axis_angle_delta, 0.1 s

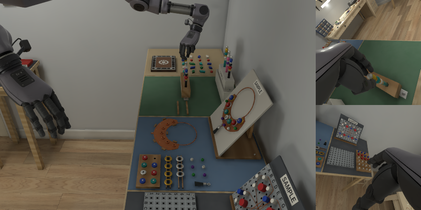R 431 -399 374, 0 0 -100, 100 0 0, 96, tips 15 -12 123, 26 105 124, 5 106 125, -16 106 122, -40 102 103. L 372 542 158, 0 0 -100, 16 99 0, 17, tips 15 -30 124, 22 -62 126, 5 -62 125, -12 -42 56, -28 -40 52. Base. Camera 942 -742 777, -42 72 -55, 87 49 -1

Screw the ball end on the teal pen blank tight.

right position: 0.0 0.0 0.0
left position: -0.2 0.1 -0.1; rotation: 0.02 -0.01 1.00 22.5; gripper: 2.2; thumb: 0.0 0.1 0.0; index: 0.1 -0.4 -0.1; middle: 0.0 -0.3 0.0; ring: 0.0 0.0 0.7; little: 0.0 0.1 0.5
